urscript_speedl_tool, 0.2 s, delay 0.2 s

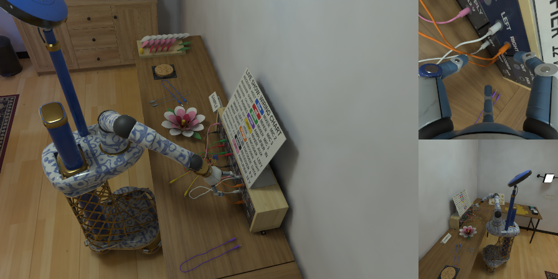R 140 1272 870, 59 80 12, 57 -30 -76, 87, tips 0 -48 146, 50 29 147, -42 24 146. Base. Camera 1430, 4 74 67, 100 -5 0

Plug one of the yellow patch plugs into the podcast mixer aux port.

speedl(in_tool([-0.015, -0.048, -0.036, -0.28, -0.19, 0.55]), a=5)
rq_move(109)
set_thumb([0.000, 0.000, 0.000])
set_index([0.000, 0.000, 0.000])
set_middle([0.000, 0.000, 0.000])
set_base([0.000, 0.000, 0.00])
